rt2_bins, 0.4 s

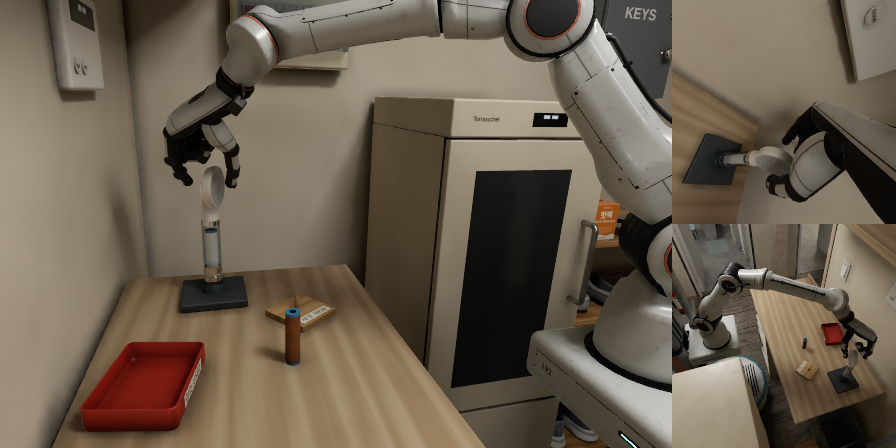R 699 -437 256, -14 -41 -90, 95 -32 0, 42, tips 21 23 177, 21 110 178, 9 62 105, -14 57 94, -30 55 85. Base. Camera 653 449 419, -22 -93 -28, -97 23 3

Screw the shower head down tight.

0 89 114 128 121 108 157 176 128 128 128 128 128 128 128 128 128 128 128 128 128 128 128 128 128 128
